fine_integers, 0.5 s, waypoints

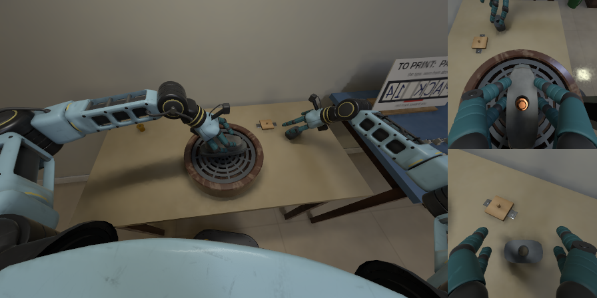R 632 -257 72, 47 39 -79, 65 -76 0, 107, tips 18 -61 131, 19 61 131, -19 61 131, -19 -61 131. L 431 34 159, 14 -59 -80, -97 -24 0, 34, tips 19 25 131, 19 -25 131, -19 -31 132, -19 31 132. Base. Head 7 56. Camera 125 8 564, 55 7 -83, 12 -99 0
63249,-25724,7170,-26089,-9644,-8936,10675,1815,-6147,13119,1857,6148,13122,-1857,6131,13108,-1857,-6137,13127,43088,3435,15876,20931,-16299,7008,3352,1857,2502,13092,1857,-2470,13093,-1857,-3114,13214,-1857,3092,13192,0,0,0,1229,9784

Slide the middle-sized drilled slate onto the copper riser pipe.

63233,-25727,7180,-26095,-9648,-8934,10671,1821,-6143,13123,1857,6162,13120,-1857,6149,13104,-1857,-6145,13127,43075,3503,15451,20952,-16300,6993,4046,1857,3161,13094,1857,-3174,13090,-1857,688,11662,-1857,-707,11640,12,-4,-2,1243,9777
